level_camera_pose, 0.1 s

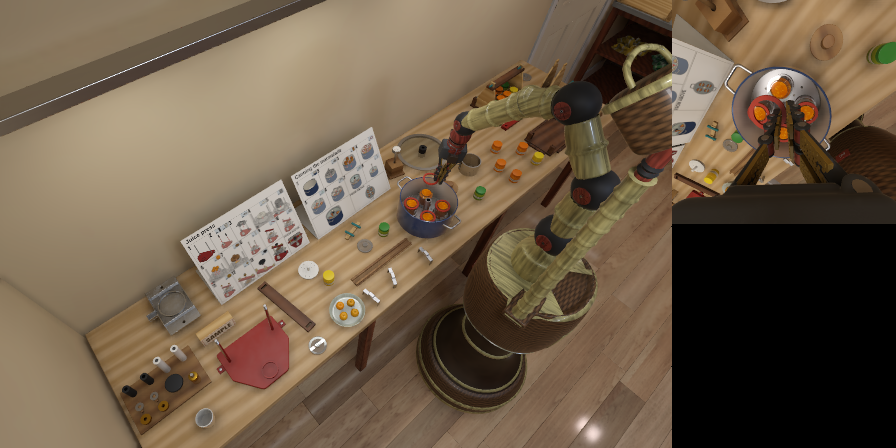R 412 1234 1095, -13 99 0, 98 13 -11, 7. Base. Camera 1435, 0 82 57, 100 0 0
R603809524487599500598513489007 B500500500

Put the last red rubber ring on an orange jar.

R605822529488599501599512490000
